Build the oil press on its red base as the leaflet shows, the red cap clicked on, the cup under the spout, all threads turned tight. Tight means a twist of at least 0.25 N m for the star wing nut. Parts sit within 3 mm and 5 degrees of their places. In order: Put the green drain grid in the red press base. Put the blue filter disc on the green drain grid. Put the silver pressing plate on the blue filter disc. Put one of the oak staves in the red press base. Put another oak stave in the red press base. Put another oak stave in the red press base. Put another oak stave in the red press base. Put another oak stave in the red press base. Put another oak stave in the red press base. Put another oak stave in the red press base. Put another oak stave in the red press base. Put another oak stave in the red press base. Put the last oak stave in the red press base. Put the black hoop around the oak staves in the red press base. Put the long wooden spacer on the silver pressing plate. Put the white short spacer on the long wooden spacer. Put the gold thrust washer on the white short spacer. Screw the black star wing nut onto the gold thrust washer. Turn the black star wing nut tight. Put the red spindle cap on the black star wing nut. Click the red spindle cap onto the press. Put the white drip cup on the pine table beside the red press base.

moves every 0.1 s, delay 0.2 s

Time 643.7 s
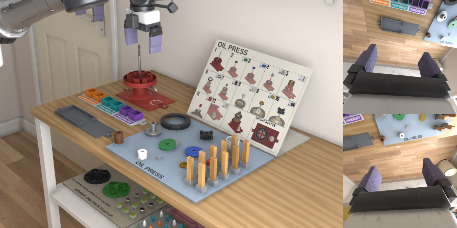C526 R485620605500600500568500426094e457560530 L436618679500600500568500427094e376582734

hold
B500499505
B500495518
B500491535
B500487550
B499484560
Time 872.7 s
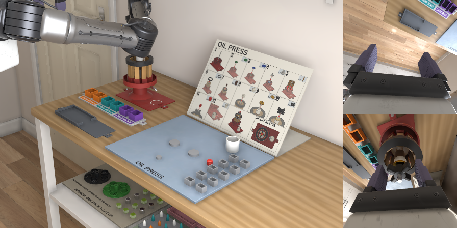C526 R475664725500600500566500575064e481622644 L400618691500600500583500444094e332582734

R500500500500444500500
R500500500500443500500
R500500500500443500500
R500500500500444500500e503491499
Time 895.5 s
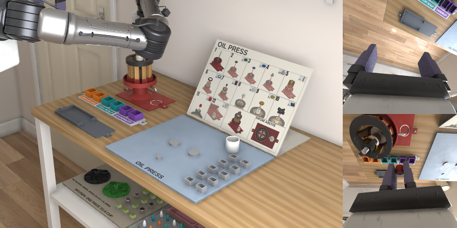C526 R481651712500600499584500446018e488620632 L400618691500600500583501444094e332582734

R488506526500494500500
R493508515500495499500
R498506506
hold
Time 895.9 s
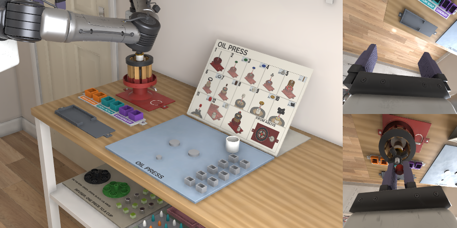C526 R475653724500600499589500455018e481620644 L400618691500600500583501444094e332582734

hold
hold
R500501500
R500503500501500500500
R500504500
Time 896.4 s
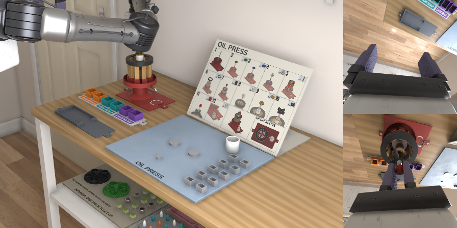C526 R475654725500600499590499456018e481620644 L400618690500600500583500444094e332582734

R500504500
R500504500
R500504500
R500503500
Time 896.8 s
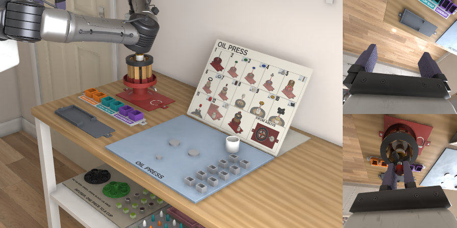C526 R475655725500600500590500456018e481621644 L400618691500600500583500444094e332582734

R500502500
hold
hold
hold
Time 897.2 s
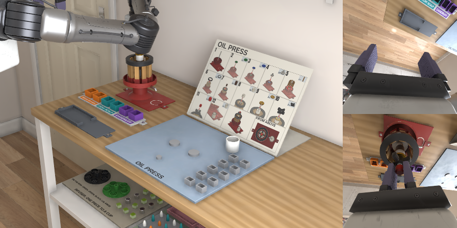C526 R475656725500600500590500456018e481621644 L400618690500600500583500444094e332582734

R500502500
R500504500
R500506500
R500506500
R500508500
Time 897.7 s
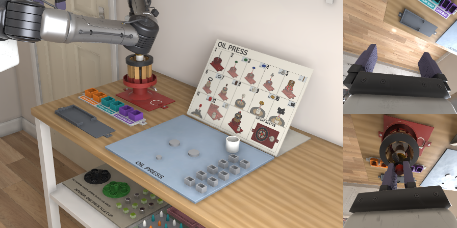C526 R475657725500600500590500456018e481622644 L400618691500600500583500444094e332582734

R500511500
R500513500
R500514499
R500513499
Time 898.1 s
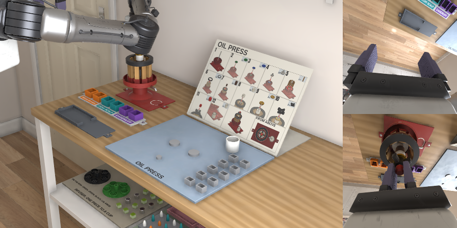C526 R475658725500600501590500456019e481622644 L400618691500600500583500444094e332582734

hold
hold
hold
R499506498
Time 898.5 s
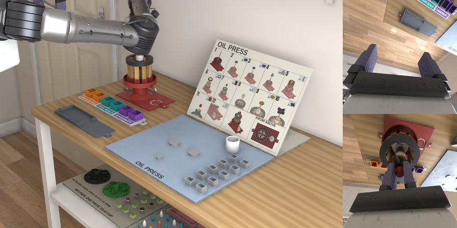C526 R475658725500600501590500456018e481622644 L400618691500600500583500444094e332582734

R499501498499500500511
hold
hold
R500501499
hold
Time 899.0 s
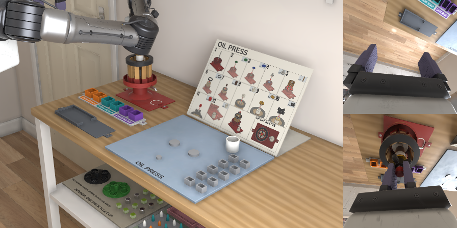C526 R475658725500600500590500456020e481622644 L400618691500600500583500444094e332582734

hold
R500498501
R500494500
R500489500
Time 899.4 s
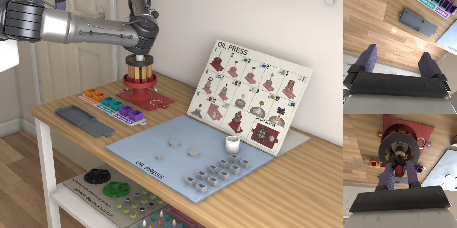C526 R475658725500600500590500456029e481622644 L400617691500600500583500444094e332582734

R500487501
R501488501
hold
R500498500
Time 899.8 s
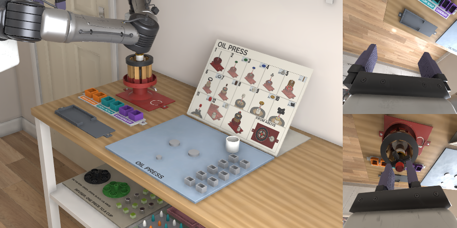C526 R475653725500600500590500456029e481620644 L400618691500600500583500444094e332582734

R500500500500500500471
hold
hold
hold
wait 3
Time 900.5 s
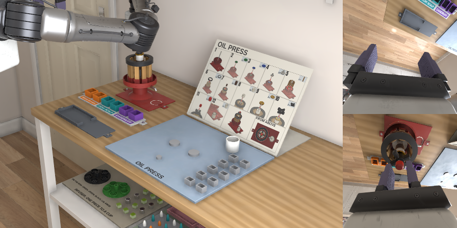C526 R475653725500600500590500456029e481620644 L400618690500600500583500444094e332582734

hold
hold
hold
hold
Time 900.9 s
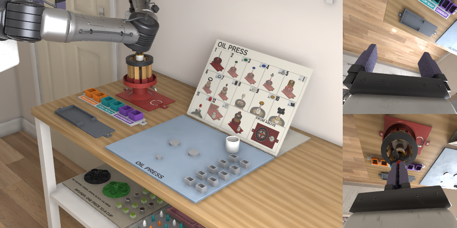C526 R475653725500600500590500456000e481620644 L400618690500600500583500444094e332582734

hold
R500501500
R500503500
R500505500
R500506500
R500506500
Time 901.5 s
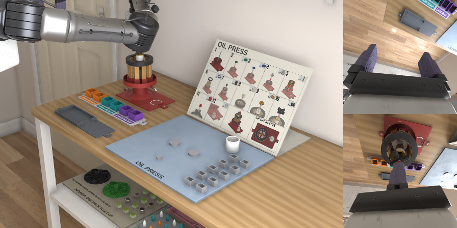C526 R475654725500600500590500456000e481620644 L400618690500600500583500444094e332582734

R499508500
R499510500
R499513499
R499515499
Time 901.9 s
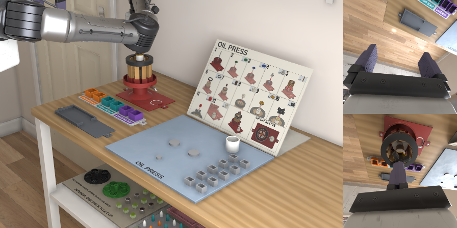C526 R475654725500600500590500456000e481621644 L400618691500600500583500444094e332582734

R499517499
R500518500
R500521500
R499501500500500500500
hold
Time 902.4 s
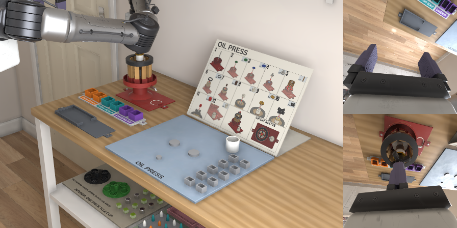C526 R475654725500600500590500456000e481621644 L400618691500600500583500444094e332582734

hold
hold
hold
hold
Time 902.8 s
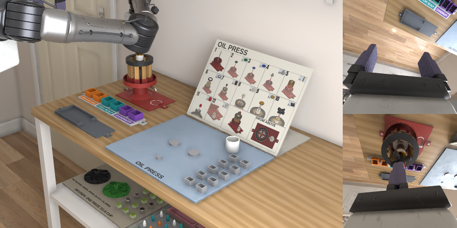C526 R475654725500600500590500456000e480621645 L400618691500600500583500444094e332582734

R501500499
R501499499500501500527
hold
hold
R500499501
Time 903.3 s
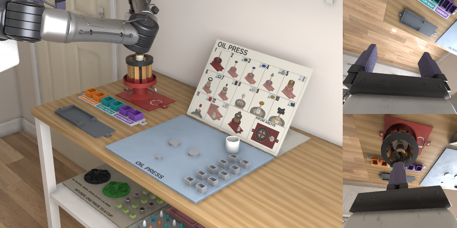C526 R475654725500600500590500455000e481621644 L400618690500600500583500444094e332582734

hold
hold
hold
hold
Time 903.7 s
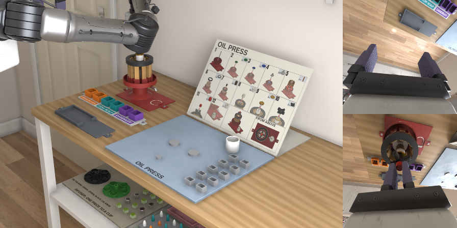C526 R475654725500600500589500455023e481621645 L400618690500600500583500444094e332582734

hold
R500504500
R500507500
R500509499
R500508499
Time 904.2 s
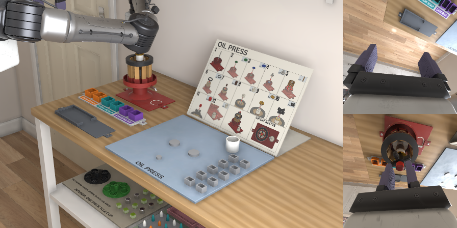C526 R475655725500600500589500455027e480621644 L400618691500600500583500444094e332582734

R500505500
hold
hold
R500500500500500500473
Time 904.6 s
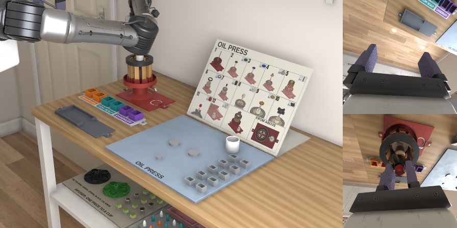C526 R475658725500600500589500455027e480622644 L400618690500600500583500444094e332582734

hold
hold
hold
hold
hold
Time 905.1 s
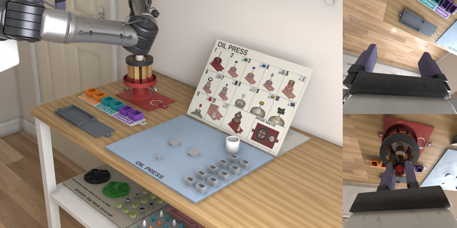C526 R475657725500600500590500455018e480622644 L400618691500600500583500444094e332582734

hold
hold
R500499500
R500498500
hold
hold
hold
R500500500
hold
hold
hold
R500500500500500500511
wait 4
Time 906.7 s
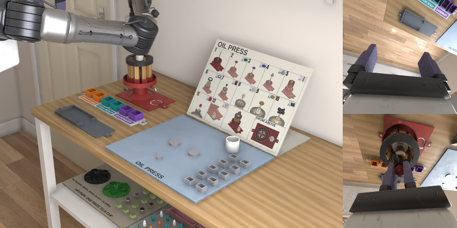C526 R475657725500600500590500455018e480622644 L400618690500600500583500444094e332582734

hold
hold
hold
R500490500
R502481498500500500529
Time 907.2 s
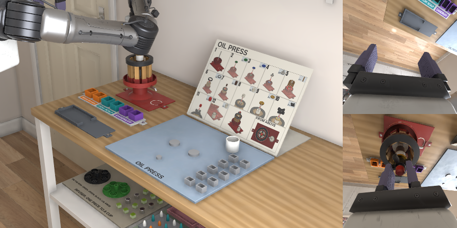C526 R475657725500600500590500455029e480622644 L400618690500600500583500444094e332582734

R509476488502499499500
R516479476503498499500
R524488465503499499500
R529498459503499499500
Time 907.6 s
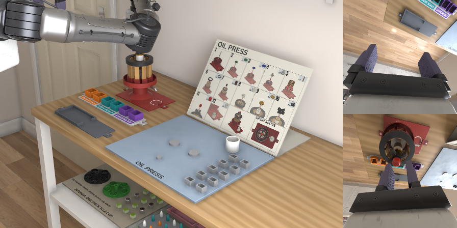C526 R478648720501600503590500457029e485619639 L400618691500600500583500444094e332582734

R530505456503498499500
R530508455503498499500
R530511456503499499500
R530513456503499499500e513495448
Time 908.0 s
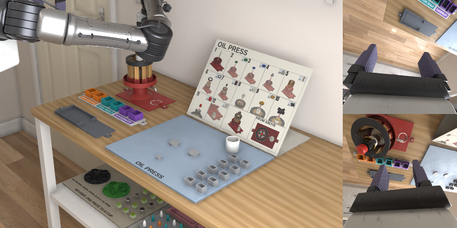C526 R491649701503600508591501459058e494621618 L400618690500600500583500444094e332582734

R529516457503498499500e510493449
R529518458503498499500e506494451
R529519458503499499500e503494454
R529519459503499499500
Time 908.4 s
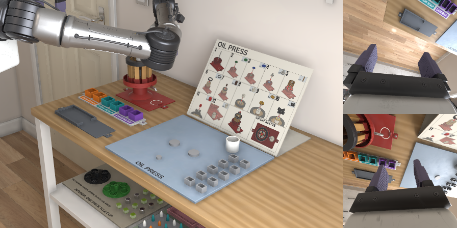C526 R504656683504599513592501461058e498619596 L400618690500600500583500444094e332582734

R529520458503499499500
R528520458503498499500
R528520458503498498500
R529520459503499498500
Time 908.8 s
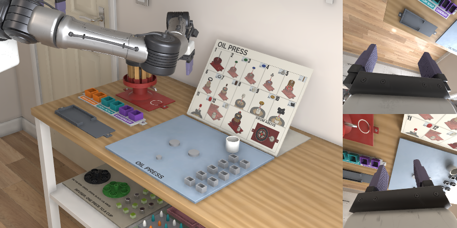C526 R517665664505598517593502463058e498614577 L400618690500600500583500444094e332582734

R529520459503499499500
R528519459503499499500
R528519458503499498500
R529520458503499498500
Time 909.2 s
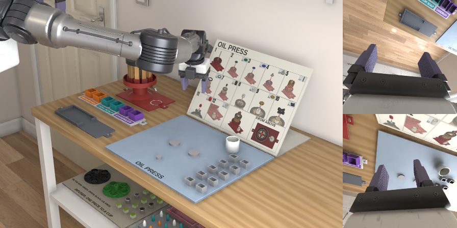C526 R529673647507597522594501465058e495608563 L400618690500600500583500444094e332582734

R529520458503498499500
R528519459504498499500
R528520459504499498500
R528520459503499498500
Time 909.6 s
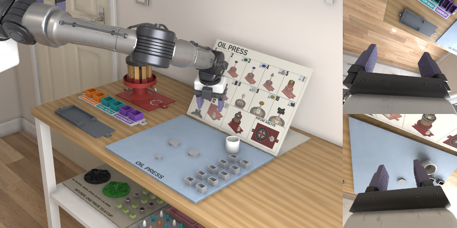C526 R542682628508596527595501467058e493602557 L400618691500600500583500444094e332582734

R526519463502499498500
R522518468502499498500
R514518479502499499500
R507515489
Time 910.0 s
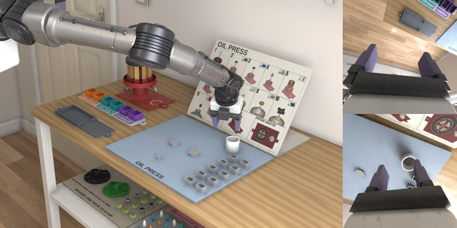C526 R553690612510594531595500469058e493603556 L400618690500600500583500444094e332582734

R502509497
hold
hold
hold
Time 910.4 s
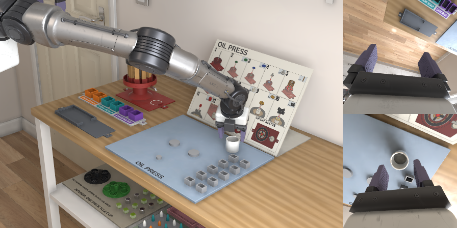C526 R555695609510594532595500469058e493606557 L400618691500600500583500444094e332582734

R500505501
R500510501
R499516501
R500518500
R500515500
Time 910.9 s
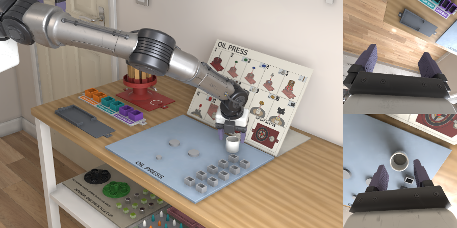C526 R555697610510594532595500469058e493609558 L400618690500600500583500444094e332582734

R500511500499500499500
hold
R500502500
hold
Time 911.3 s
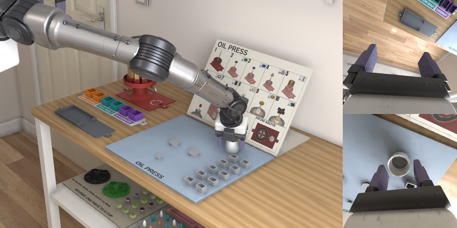C526 R555703610511594532595499469058e493612560 L400618690500600500583500444094e332582734

R500500500500500500483
hold
hold
hold
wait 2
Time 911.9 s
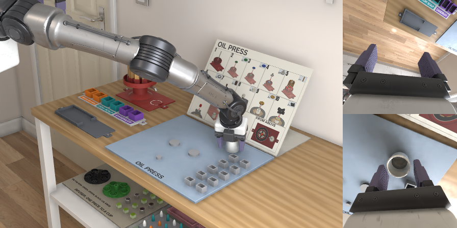C526 R555704610511594532595499469050e493612560 L400618690500600500583500444094e332582734

hold
hold
R500500500500500500497
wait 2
R500492500
R499483502500499500500
R492477510500498500500
